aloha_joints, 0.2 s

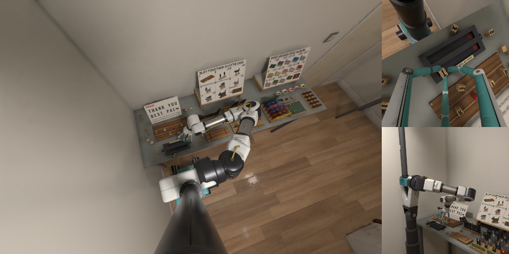R joints 74 52 -111 136 64 -55 58, 336 -53 56, -9 34 -93, 87 48 9, 21, tips 0 -19 199, 11 7 197, -17 10 199. Torso joints 481. Base. Camera 30 -25 1140, 34 -11 -93, -31 -95 0
[1.287, 0.903, -1.940, 2.368, 1.113, -0.962, 1.007, 0.12, 0.000, -0.019, 0.199, 0.011, 0.007, 0.197, -0.017, 0.010, 0.199, 0.481, 0.000, 0.000, 0.000]

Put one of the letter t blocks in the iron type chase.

[1.251, 0.907, -1.953, 2.368, 1.027, -0.950, 1.030, 0.04, 0.000, -0.015, 0.198, 0.011, 0.006, 0.197, -0.012, 0.003, 0.197, 0.481, 0.000, 0.000, 0.000]
